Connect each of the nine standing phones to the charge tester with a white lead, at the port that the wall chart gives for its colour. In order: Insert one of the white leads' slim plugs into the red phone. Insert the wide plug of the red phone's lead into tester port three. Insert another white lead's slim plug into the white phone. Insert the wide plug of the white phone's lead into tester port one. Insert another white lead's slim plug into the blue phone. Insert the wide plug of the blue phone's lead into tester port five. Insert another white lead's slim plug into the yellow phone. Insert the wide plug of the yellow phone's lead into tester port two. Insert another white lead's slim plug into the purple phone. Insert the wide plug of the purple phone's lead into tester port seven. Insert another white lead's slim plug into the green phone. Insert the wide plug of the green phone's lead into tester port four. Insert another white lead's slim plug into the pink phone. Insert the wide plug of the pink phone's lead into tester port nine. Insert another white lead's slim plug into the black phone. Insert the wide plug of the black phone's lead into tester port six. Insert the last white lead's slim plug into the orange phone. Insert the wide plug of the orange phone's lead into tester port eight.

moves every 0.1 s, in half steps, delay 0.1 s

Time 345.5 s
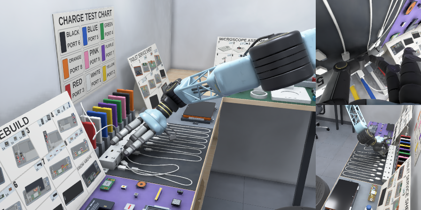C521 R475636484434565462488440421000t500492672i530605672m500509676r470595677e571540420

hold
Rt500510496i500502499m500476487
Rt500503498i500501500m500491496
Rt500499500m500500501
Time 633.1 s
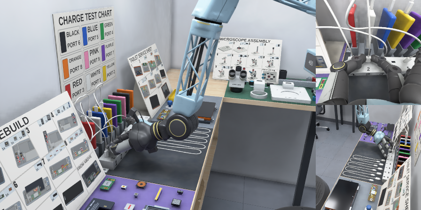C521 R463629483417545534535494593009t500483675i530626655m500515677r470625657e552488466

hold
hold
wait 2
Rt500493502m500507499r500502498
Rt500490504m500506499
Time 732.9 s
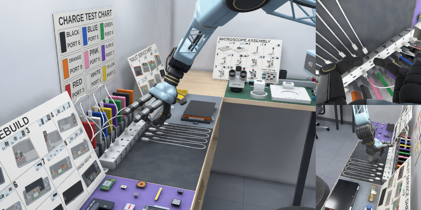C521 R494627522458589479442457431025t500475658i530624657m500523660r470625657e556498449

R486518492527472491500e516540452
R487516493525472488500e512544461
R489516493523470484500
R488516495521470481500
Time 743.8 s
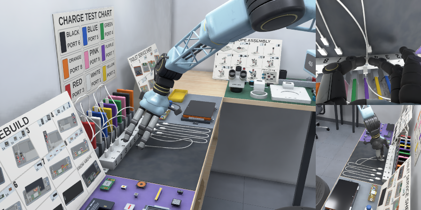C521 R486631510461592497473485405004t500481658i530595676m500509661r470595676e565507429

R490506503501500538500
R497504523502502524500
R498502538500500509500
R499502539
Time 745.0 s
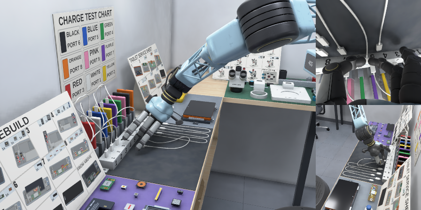C521 R484637518443582498476481405004t500481659i530595676m500509661r470595676e564520429

R500502500
R497502499
R497502499
hold
hold
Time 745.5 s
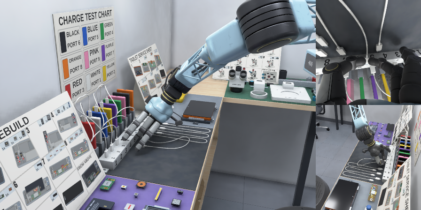C521 R484637517443582498476481405004t500481659i530595676m500509661r470595676e564520429

Rt500504498m500493496
Rt500501499m500498499
Rt500499500m500501500
hold
Rt500498500m500502500
Rm500502500
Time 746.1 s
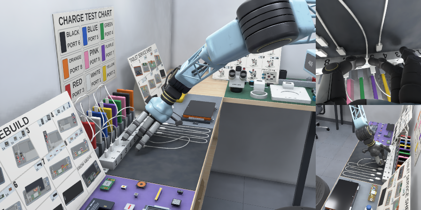C521 R484637517443582498476481405005t500481658i530595676m500509661r470595676e564520429

Rt500497500i500505497m500505500r500505498
Rt500494500i500516491m500509500r500515492
Rt500493500i500517491m500511500r500517491
Rt500495500i500516490r500516490
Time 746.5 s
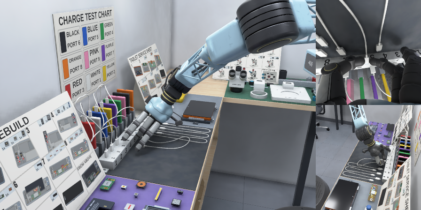C521 R484637517443582498476481405013t500478659i530600674m500514661r470600674e564520429

Rt500499499i500514490r500515489
Rt500501499i500512490r500512491
Rt500502500i500509493r500509493
Ri500505496
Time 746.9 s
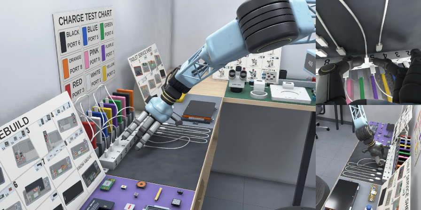C521 R484637517443582498476481405025t500474658i530619661m500522661r470620661e564520429

R503498501i500503498
R507492501
R512484500
R519472501
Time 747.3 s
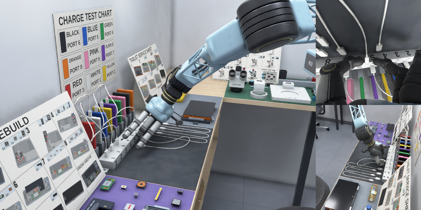C521 R485637517443582498476481405023t500476658i530625657m500522661r470624657e564520429

R523466501
R516474500
hold
hold
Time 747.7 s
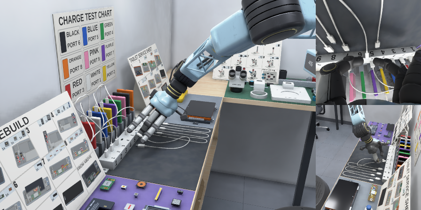C521 R489631517443582498476481405023t500476658i530625657m500522661r470624657e566514427

hold
hold
hold
Rt500492508m500508507
Rt500473519m500529518
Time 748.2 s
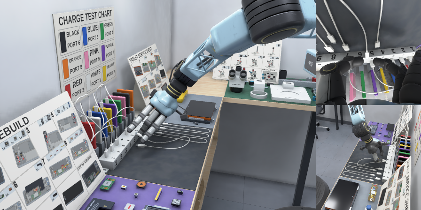C521 R488631518443582498476481405023t500476658i530625657m500522661r470624657e566514427

Rt500447520m500546519
Rt500444511m500553510
Rt500456501m500537502
Rt500475496m500525497
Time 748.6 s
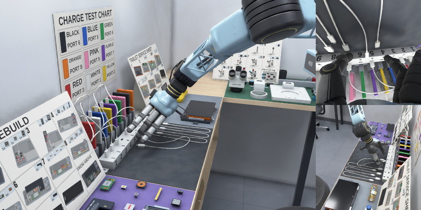C521 R488631518443582498476481405109t500433680i530625657m500566681r470624657e566514427

Rt500488497
hold
Rt500500499m500499499
R501500502497500499500t500504500m500494500
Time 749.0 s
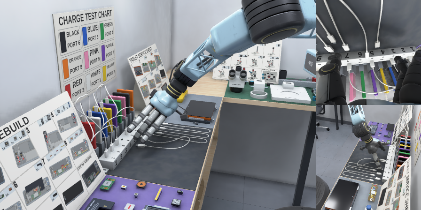C521 R488631518443582498476481405152t500408676i530625657m500590678r470624657e566514427

Rt500508500m500491500
R500498504498498501500t500509500m500490500
R502498503497498502500t500510500m500490500
R502498503496498500500t500509499m500490499e493504508
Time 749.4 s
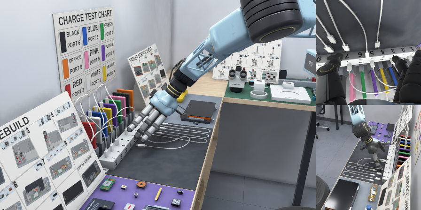C521 R489631518443582497476480405141t500416677i530625657m500580678r470624657e565514428

R499498503496498500500t500507499m500489499
R499500503t500506499m500489500
R502500503497498499500t500506499m500489500
R502500503496498500500t500508500m500489501
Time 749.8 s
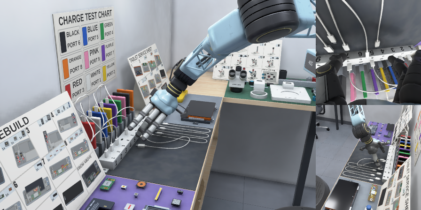C521 R489630518443582494478477405119t500425676i530625657m500567678r470624657e564514430

R499498503t500509500m500489500
R499500503498498501500t500509500m500488500
R501498502498498501500t500509500m500488500
R502500503496498500500t500509500m500488500
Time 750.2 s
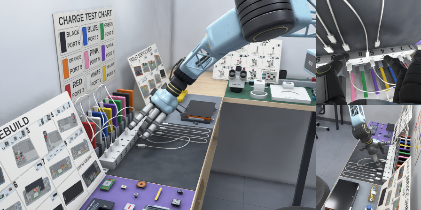C521 R489630519442581491479475405097t500434676i530625657m500554678r470624657e562514432

Rt500509500m500489500
R499498503497498499500t500509500m500488500
R499498503496498500500t500510500m500488500
Rt500510500m500488500
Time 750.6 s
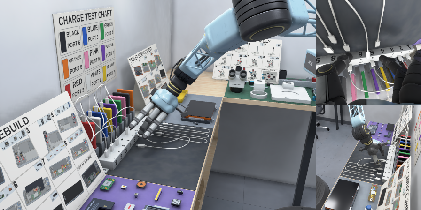C521 R489630519443581489480473406074t500443676i530625657m500540678r470624657e561514434

R499500503498498501500t500510500m500488500
R501498502498498501500t500511500m500488500
R502498503496498500500t500512500m500489500
R500498504496498500500t500512500m500495500
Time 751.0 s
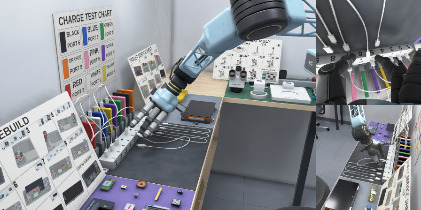C521 R489630520442581487482471406049t500454676i530625657m500526678r470624657e560514436

Rt500512500m500496500
R500500500498498501500t500512500
R501500502496498500500t500512500
Rt500505500m500498500
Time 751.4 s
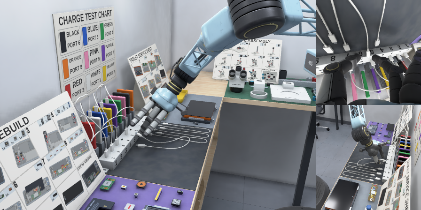C521 R489630520442580484483469407029t500467676i530625657m500520678r470624657e559513438

Rt500505498i500498501m500490496r500499501
Rt500501500i500499500m500500499r500500499
Rt500505500i500501499m500502500
Rt500503501r500501499
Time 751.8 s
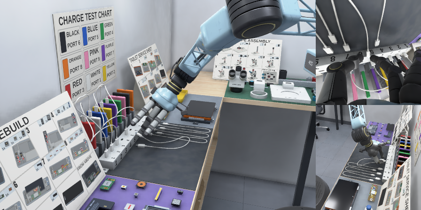C521 R489630520442580482483467407016t500474675i530623658m500514676r470624658e558513439

R499500503494496501500t500504500
R500504504486492503500t500506498i500496503m500490497r500502498
R500506509481490504500t500501500i500499501m500501501r500503497
R502506508480490502500t500501500m500502501r500504496e472512552
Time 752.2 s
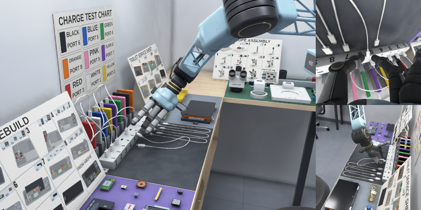C521 R489630521442578477486463408016t500478676i530624657m500517677r470622660e556513443

R501504506480490502500t500499501r500505496
R499506507480488502500
R500506509480488502500
R502506508480490502500
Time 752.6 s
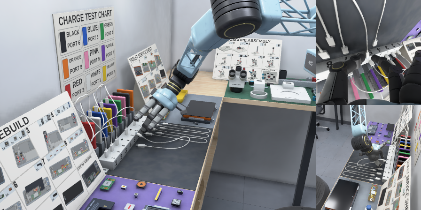C521 R489631522443573463494451413017t500479676i530625657m500519678r470624658e550515455

R501506506483490503500
R499506507483490503500
R499506507480490502500
R499504507480490502500
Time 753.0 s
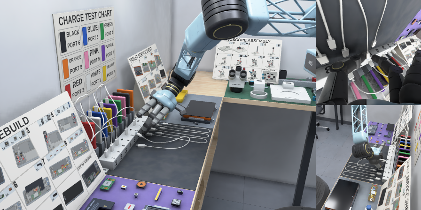C521 R489632523445567449501440420017t500479676i530625657m500519678r470625657e546518466

hold
R501502502
hold
hold
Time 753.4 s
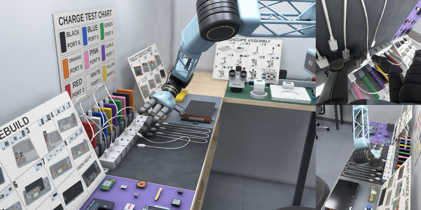C521 R489633523447561442505433426017t500479676i530625657m500519678r470625657e544520474

hold
hold
Rt500505500
hold
Rt500504500
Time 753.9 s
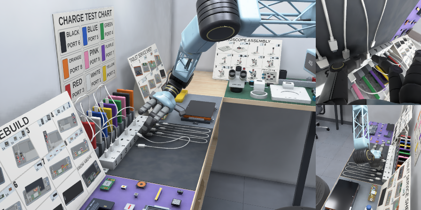C521 R489633524447561442505433426016t500479676i530625657m500519678r470625657e544520474

hold
hold
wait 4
R495506496503504501500
R491510492505508502500
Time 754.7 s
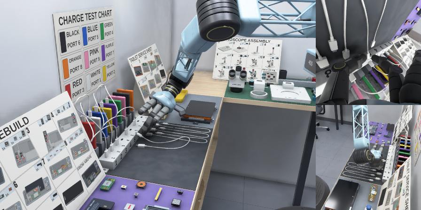C521 R489633523447561442505433426012t500483676i530625657m500519678r470625657e544520474

R489512488
R490512490
R492512493
R492508493e502508492
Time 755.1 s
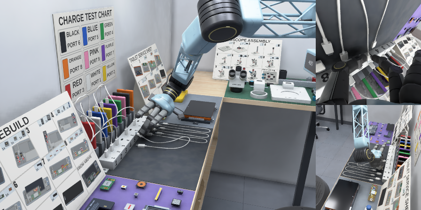C521 R487635522445562445502435424012t500483676i530625657m500519678r470625657e544521471

R494506494e501508490
R497504495
hold
R501504502500502500500
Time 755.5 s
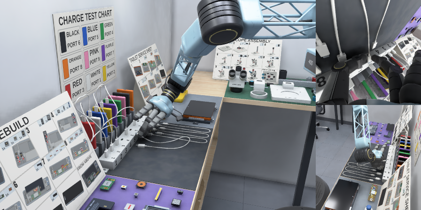C521 R485636520445562445502435424012t500483676i530625657m500519678r470625657e544522470

hold
hold
hold
Rt500502500m500498500
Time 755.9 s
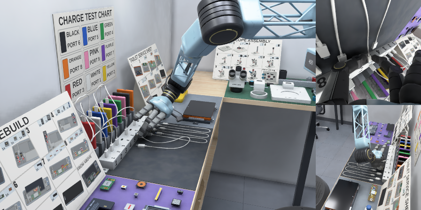C521 R485637520444562445502435424013t500483676i530625657m500519678r470625657e544522470

Rt500505500m500495500
hold
Rt500501500m500498499
Rt500508496i500497502m500485493r500497503
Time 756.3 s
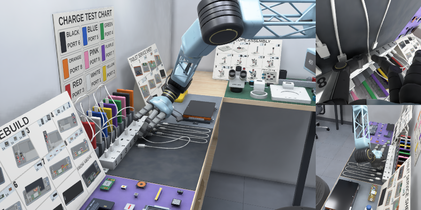C521 R485637520444562445502435424008t500486676i530625657m500517679r470625657e544522470

Rt500516492i500494505m500473486r500493506
Rt500522488i500493506m500466481r500493506
Ri500492506r500492506
Rt500521489i500492506m500468482r500492506
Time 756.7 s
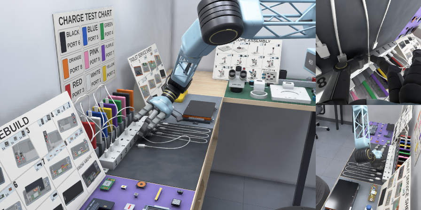C521 R485637520444562445502435424000t500489674i530620661m500512676r470620661e544522470

R500498500i500492506r500492506
Ri500492505r500492505
Ri500492505r500492505
Ri500492505r500492505
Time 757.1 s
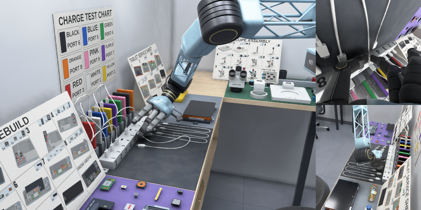C521 R485637520444562445502435424000t500489674i530610668m500512676r470611668e544522470

Ri500492505r500492505
Ri500492504r500493504
R502494499
R503488498
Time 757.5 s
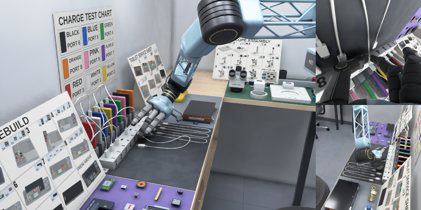C521 R485637520444562445502435424000t500489674i530601674m500512676r470601674e544522470

R506478499i500497501r500498501
R510470497
R513460495
R516460496
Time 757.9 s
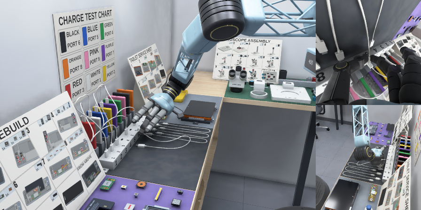C521 R486632520444562445502435424000t500489674i530596676m500512676r470599675e545518469

R510472497
hold
hold
hold
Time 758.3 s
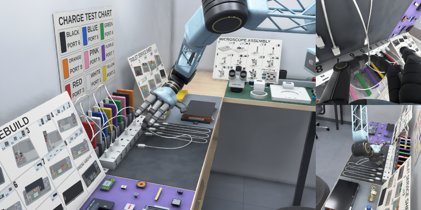C521 R489627519444563446502435424000t500489674i530595676m500512676r470598675e546514467

hold
R504478500491508484500e503480498
R511458499482518469500
R511448499479524466500
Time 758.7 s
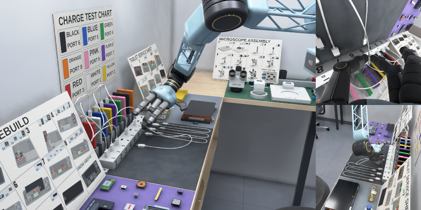C521 R489624519447564445494432427000t500489674i530595676m500512676r470598675e546512467

R507452501480528468500
R504458502478530469500
R504460502477532472500e509452511
R502464503476534477500e509456511
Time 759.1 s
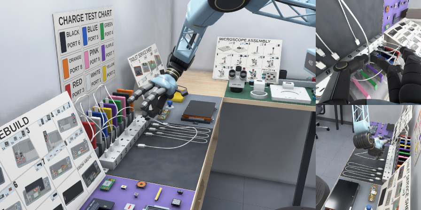C521 R491614519450567445463426444000t500489674i530595676m500512676r470598675e548499468

R498466504477534479500e509458511
R498468504476534482500
R496472505475536484500
R496474505473538485500
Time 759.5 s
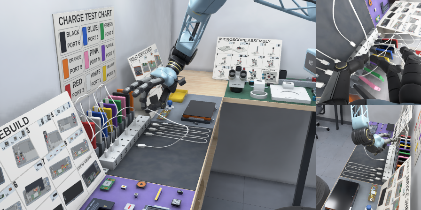C521 R490607520446565446440426470000t500489674i530595676m500512676r470598675e550489471

R496476505474538487500
R494476506475538489500e511466512
R494478506474538491500e510468510
R493482504474538494500e510470513
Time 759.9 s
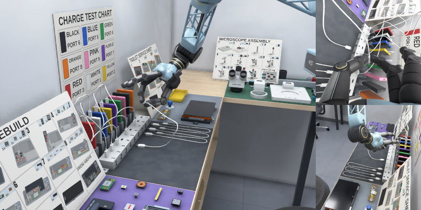C521 R489602521437560451429430504000t500489674i530595676m500512676r470598675e552481474

R493482504472538495500e511470515
R491484505473538497500e511472515
R491484505472538500500e510472513
R493488504470538501500e508476514
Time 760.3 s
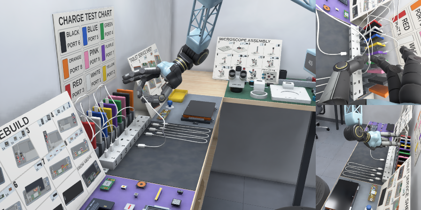C521 R487598522426553459433436538000t500489674i530595676m500512676r470598675e555474477

R492488502471538502500e509478511
R490490503472538504500e508482509
R490490503473538506500e507484508
R490490503473538509500e504488507
